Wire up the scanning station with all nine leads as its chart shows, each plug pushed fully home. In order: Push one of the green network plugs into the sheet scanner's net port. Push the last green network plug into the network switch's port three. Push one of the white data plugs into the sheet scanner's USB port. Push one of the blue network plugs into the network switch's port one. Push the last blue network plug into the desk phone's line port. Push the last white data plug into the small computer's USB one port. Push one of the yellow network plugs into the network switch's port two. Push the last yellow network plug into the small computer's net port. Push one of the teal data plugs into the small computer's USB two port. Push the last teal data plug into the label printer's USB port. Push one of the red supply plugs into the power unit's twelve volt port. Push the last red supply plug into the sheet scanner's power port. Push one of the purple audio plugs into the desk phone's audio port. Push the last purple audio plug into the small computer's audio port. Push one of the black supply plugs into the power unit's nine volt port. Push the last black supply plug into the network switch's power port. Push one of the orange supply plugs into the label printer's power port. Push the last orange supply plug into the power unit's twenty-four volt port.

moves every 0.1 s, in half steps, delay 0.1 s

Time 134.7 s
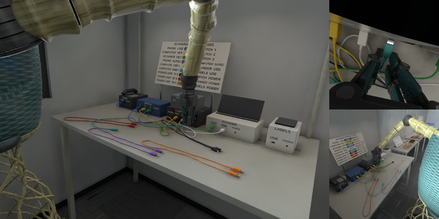C516 R535594516506600508579500439016e526455424

R505498509
hold
hold
R502502504508500493500e500494497
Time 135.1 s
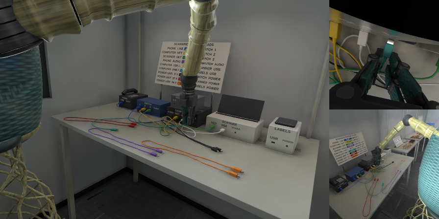C516 R535594516507599508579500439016e526455424

R498508499513500490500
R498508499513498490500
R498506499511498493500
R497502500507500495500
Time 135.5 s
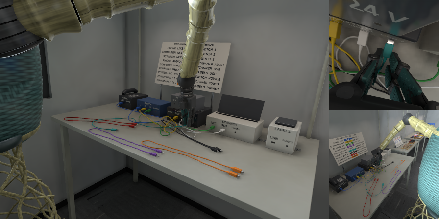C516 R535595516513598516579500439016e525452425

hold
hold
hold
hold
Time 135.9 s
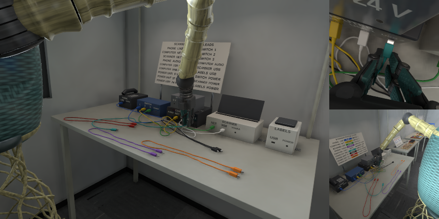C516 R535595516514597518579499439016e524450425

R503500502
R507500508
R510500513
R512500517
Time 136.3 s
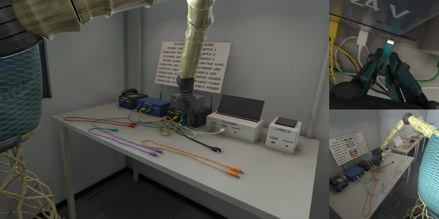C516 R535595516514597517579499439016e524451425

hold
hold
R508498512
R507498508
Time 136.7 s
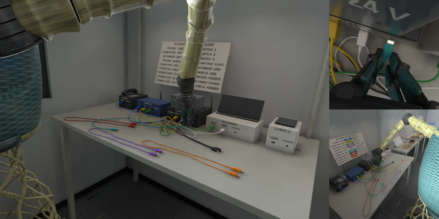C516 R535596516513598517579499439016e524451425

hold
hold
R500494503496500505500
R495490496487500510500
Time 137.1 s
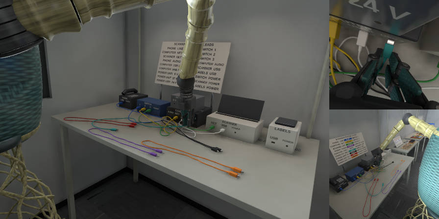C516 R535596516513598516579499439016e524451426

R493494489487500510500
R490494490488500508500
R492496494492500507500
hold
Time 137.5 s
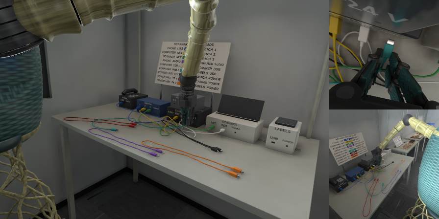C516 R534594515506600507579500439016e526454424

R500500500
hold
hold
hold
R498498499
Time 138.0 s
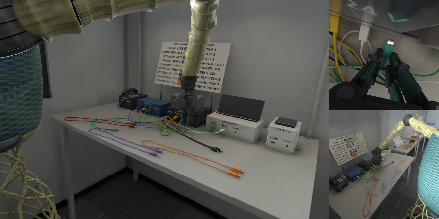C516 R534594515505600507579500439016e527454423

R497488495
R494478485
R486474456e504470463
R477478423e506460444
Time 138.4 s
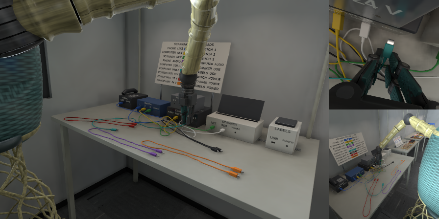C516 R533591512505600507579500439016e526452422

R470486400e505454433
R464494387e504456431
R464498382e502458430
R464502385e501464434
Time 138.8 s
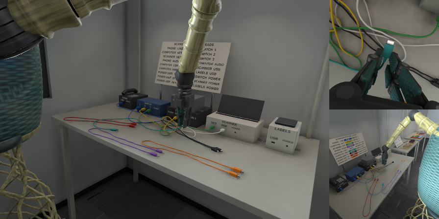C516 R526589490506600508579500439016e527442408

R469518401e502480453
R477534423e503498477
R488546457e506516505
R496550486e507526523
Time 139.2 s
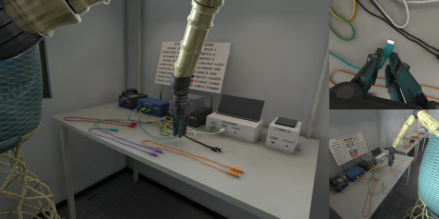C516 R520593471505600508579500439016e528438398

R497540500e506526525
R499524502e503518515
R500510500e502506507
Re502502501
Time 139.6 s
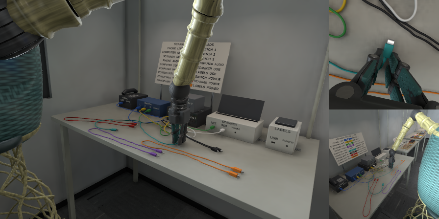C516 R520601470505600507579500439016e529442402

hold
hold
R500500500500500500520
hold
hold
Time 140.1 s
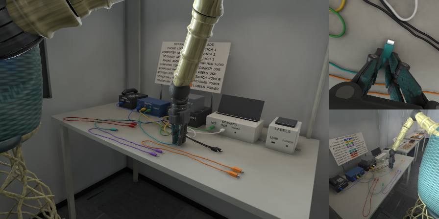C516 R520601470505600507579500439017e529443402

hold
R497492500
R497480500
R502462501
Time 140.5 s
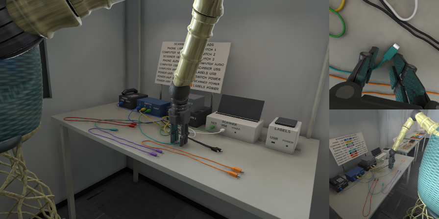C516 R520601470505600507579500439036e529442402

R508442503497500500500e495472465
R515438507495500503500e497480462
R521448509491500505500e502492468
R523464510489500507500e505502478
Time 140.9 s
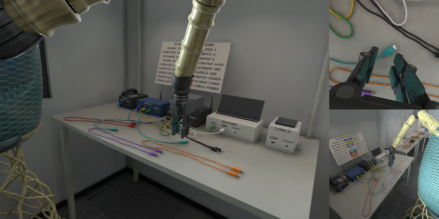C516 R522590471504600505579500439036e528437396

R515478510492500507500
R508488506
hold
hold
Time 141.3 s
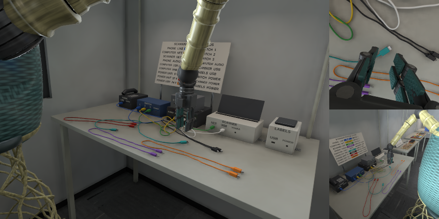C516 R525585472500600500579500439036e529437392

hold
R500500497501514498500
R499498494502530497500
R498496493504550495500e483472515
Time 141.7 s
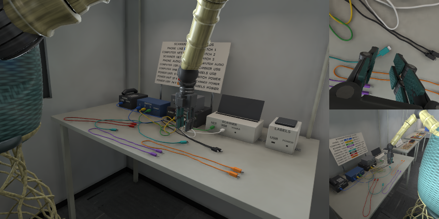C516 R525585472500600500577500436036e528437393

R496498489505564494500
R496498489505566494500e471460536
R497496490503558492500e470462538
R498498493502542494500
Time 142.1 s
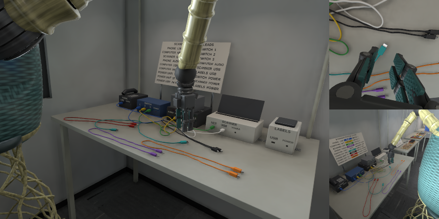C516 R525584470506600503543500410036e523429398

R499500494501528496500
hold
R498500499500504500500
hold
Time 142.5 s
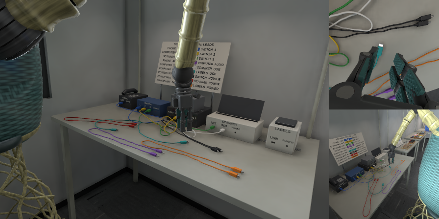C516 R525584469509600502522500402036e519425404

hold
R493510502500498500500
R483522505
R475540506500496500500e499518543
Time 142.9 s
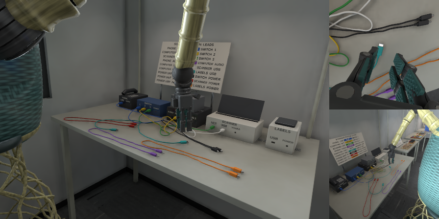C516 R524585469509600502522500402036e519425404

R471550508e499528553
R477548507500496500500e497526549
R486540504e499524537
R494534501e502522527
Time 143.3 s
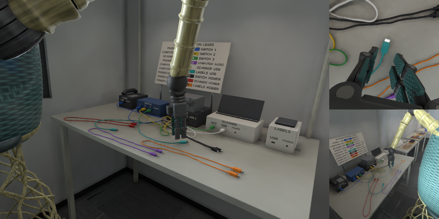C516 R519594470509600502524500403036e519430414

R497532500e504522524
R500526500
R500518500
R499508502
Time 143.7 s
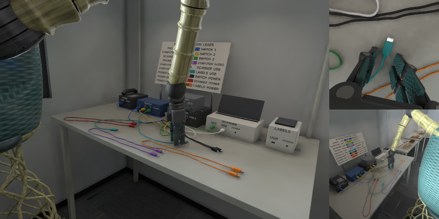C516 R519601470509600502524500403036e519434420

hold
hold
R500506500500500500490
R500506500501500498490
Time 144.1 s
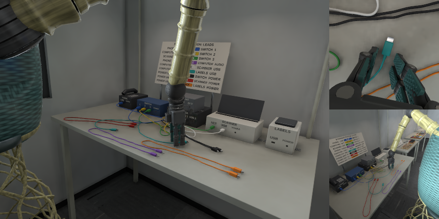C516 R519602470509600502525499403036e519435420

R500508500501500498490
R499508502501500498473
hold
R502506501
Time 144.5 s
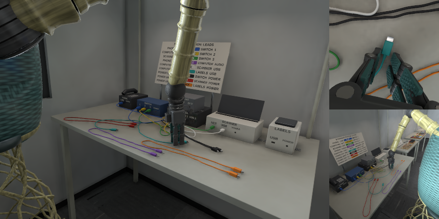C516 R518602470509600502525499403017e519435420

hold
hold
R502500501
R502488501
R502464504e498478473
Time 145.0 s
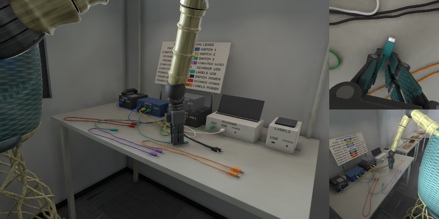C516 R518602470509600502525500403016e519435420

R502436504
R505424522500488500500
R515430558499472502500e508488458
R524452588499458502500e521520476
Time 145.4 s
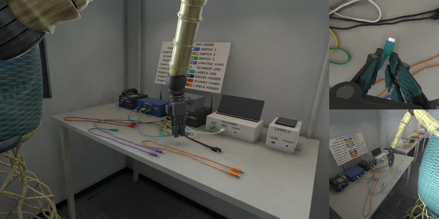C516 R519590472510599503528500404016e518428413

R532478605500450500500e526542500
R532496607500450500500e525558520
R531506606501452498500e523564529
R529514595503456500500
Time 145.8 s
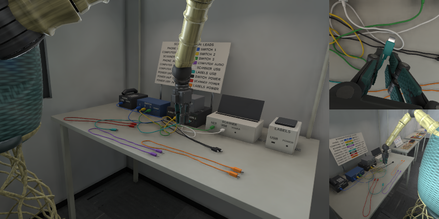C516 R525584493507600504559499419016e523436412

R526526580503466500500
R523534561503476500500
R518538542501486498500
R511534524e504534521
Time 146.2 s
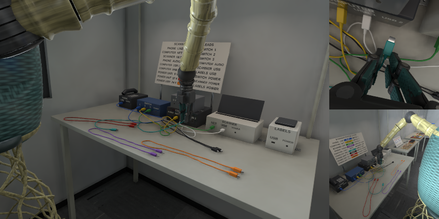C516 R531589511505600507578500437016e526448420

R507524513
R503512505
R502506501
hold
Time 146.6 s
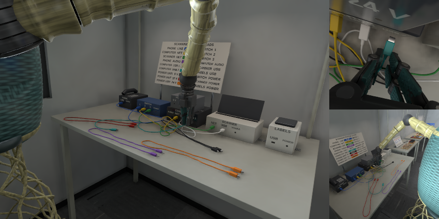C516 R533594514505600507579500439016e526454423

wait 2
R499498502
R500498503
R503498505
R505500507
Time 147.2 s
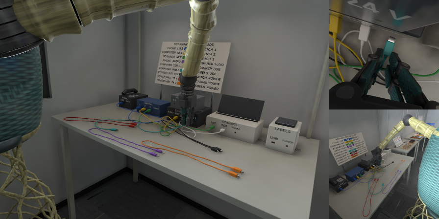C516 R534594515506600507579500439016e526454424

R505500509501500498500
R505502509504500498500
R507500511505500497500
R510500513505498497500
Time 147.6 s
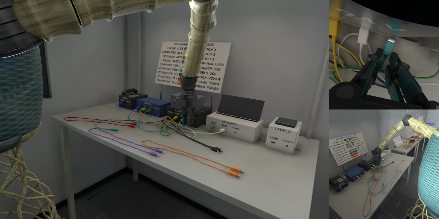C516 R535595516506600508579500439016e526455424

R514500518
R515500522
hold
hold
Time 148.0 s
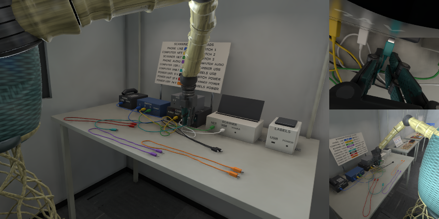C516 R535595516506599508579500439017e526455425

R510498513
R507498511
R505498509
hold
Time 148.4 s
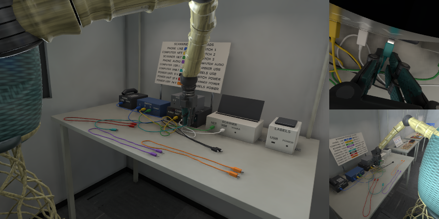C516 R535595516506599508579500439016e526455425

hold
R501496506501500498500
R496496499500500500500
R494496495499498502500e505500491
R492496491e506502489
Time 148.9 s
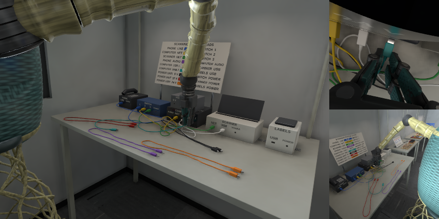C516 R535595516507599508579500439016e526454425

R495498493499500502500
hold
hold
hold
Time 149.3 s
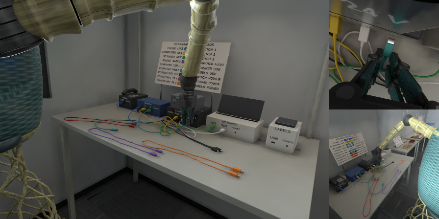C516 R534594515506600508579500439016e527454424

R500496500
R502494501
R502496504
R503498505
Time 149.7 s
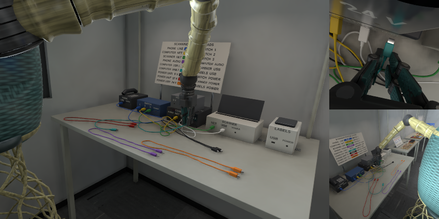C516 R534594515506600507579500439016e526454423

R505502509502500497500
R508502512504500495500
R505500509
hold
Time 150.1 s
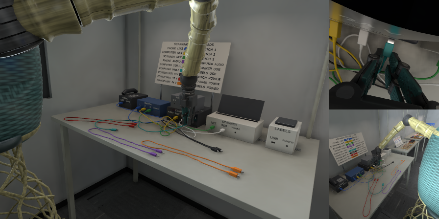C516 R535594516507599508579500439016e526454425

hold
R502500501503500500500
R495500496502500501500
R492502491499502502500
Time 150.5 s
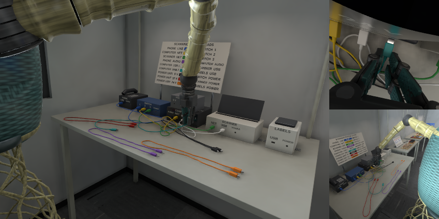C516 R535594516507599509579500439016e526454424

R490502490
R494500495497500500500
R498498499
hold
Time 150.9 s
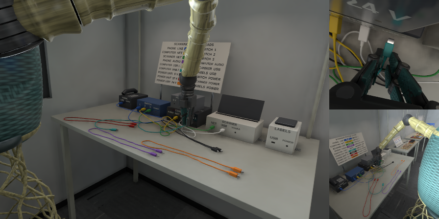C516 R534594515506600507579500439016e526454424

hold
R500502503
R502504504
R503504505
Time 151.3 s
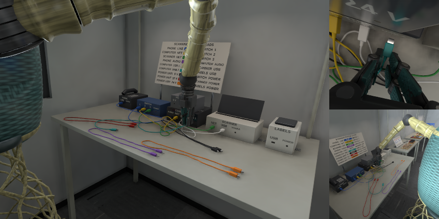C516 R534595515506600507579500439016e526454424

R504502508
R505500509504500498500e504508498
R508500512505500497500
R507500508
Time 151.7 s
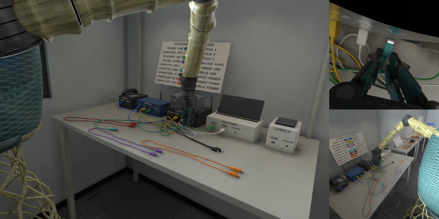C516 R535595516506599508579500439016e526455425

hold
hold
R502498501501500498500
R498494496500500500500
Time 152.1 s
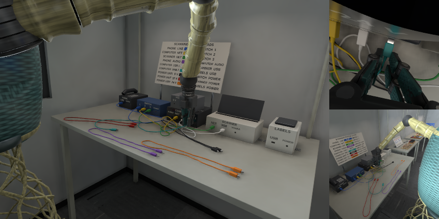C516 R535596516507599508579500439016e526456425

R493494492499500502500
R490494490
hold
hold
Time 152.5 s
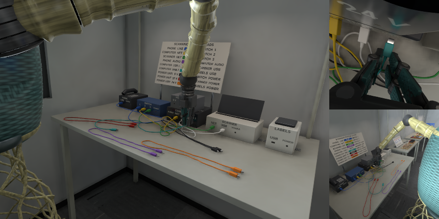C516 R534595515506600508579500439016e526454424

R500500500
hold
hold
hold
R498498499
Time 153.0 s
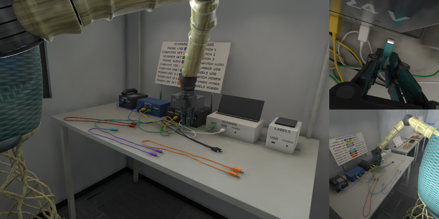C516 R534595515506600508579500439016e526454424

R495490493
R489482481
R484474456
R482472429e505460445
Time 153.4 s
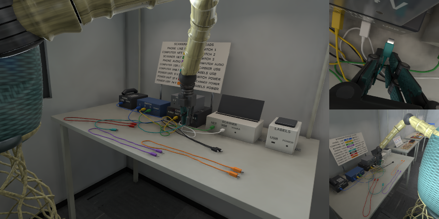C516 R532592512506599508579500439016e526452422

R483476405e509460428
R487486388e509462421
R489494382e509466418
R489498382497500500500e508472417
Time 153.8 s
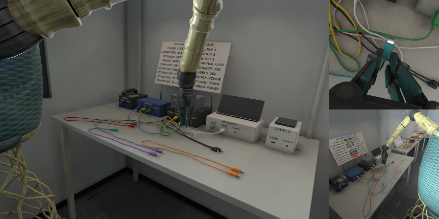C516 R529588491506599509579500439016e527442408

R491502383e505476420
R492506389e504482424
R494524411
R496544438
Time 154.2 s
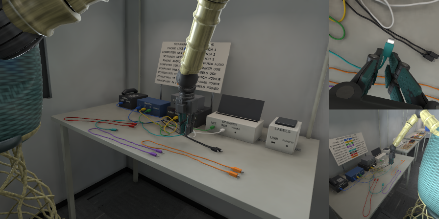C516 R527589466506599508579500439016e529437390

R498554470
R499550492e511530522
R500536500
R498522499
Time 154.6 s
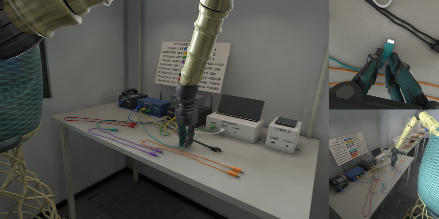C516 R527600461506600507579500439016e531441390

R498508499500500500500
hold
hold
R500502500
R500502500500500500520
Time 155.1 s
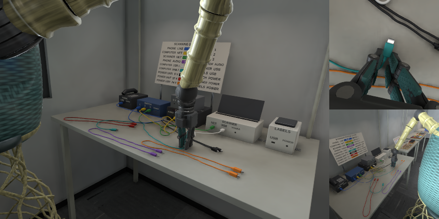C516 R527601460506600507579500439016e531443391

hold
hold
hold
hold
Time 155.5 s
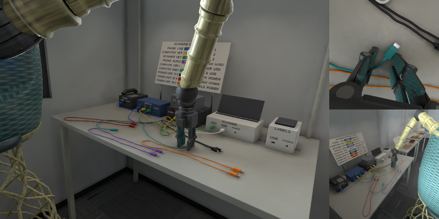C516 R527601460505600507579500439036e531443391

R500490500
R502474501
R505450504499500502500e491474473
R509436505495500503500e491472463
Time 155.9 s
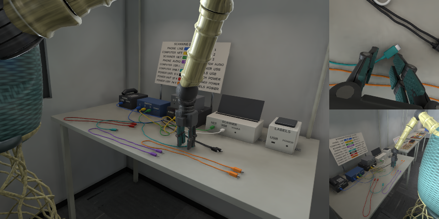C516 R527599460506600507579500439036e531441390

R517440508492500504500e496482463
R523454510491500505500e499494476
R518470509492500507500e500500487
R511480506495500506500
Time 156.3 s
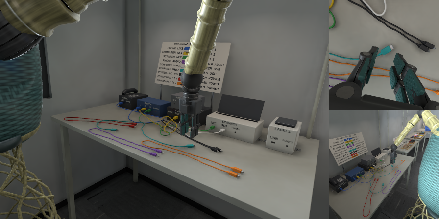C516 R530587462503600503579499439036e529437383

R505490504
hold
hold
hold
